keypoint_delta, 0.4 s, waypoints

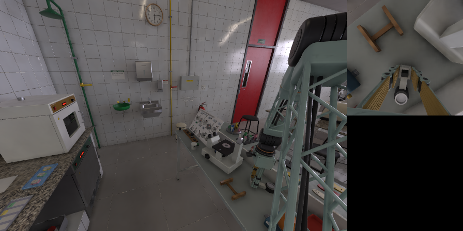R 531 683 553, 1 100 0, 42 -1 91, 42. Base. Camera 713, 0 37 93, 100 0 0

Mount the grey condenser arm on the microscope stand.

R500496501508500516492500480 B500500500
